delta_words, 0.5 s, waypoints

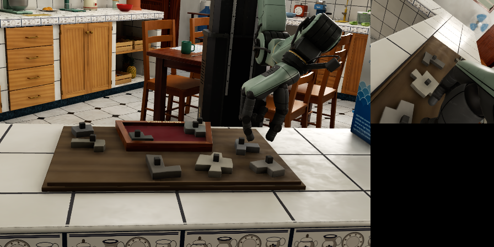R 192 329 963, 0 100 -5, -99 -1 -15, 14, tips 19 33 149, 21 79 151, 8 52 89, -13 49 80. Base. Camera 1325, 2 31 95, 100 -6 0

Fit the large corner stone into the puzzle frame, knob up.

R right 22 down 8 near 24 tipaway 3 ccw 1 close 1t500500500i500500500m499500500r500500499 B500500500
